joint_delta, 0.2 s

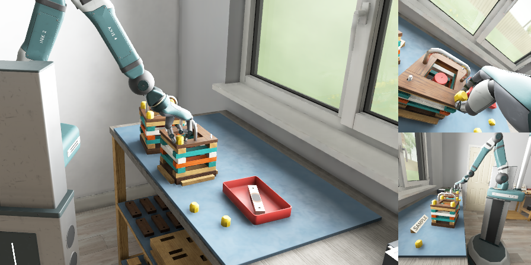R joints 72 12 140 -12 7, 213 -405 173, 8 -3 -100, 22 -97 4, 11, tips 13 28 124, 16 63 125, 6 43 72. Torso joints 663. Base. Camera -1035 -507 714, 92 3 -38, 4 -100 3

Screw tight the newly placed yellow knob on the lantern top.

R519504544409738499t502498501i500504501m500500502 B500500500
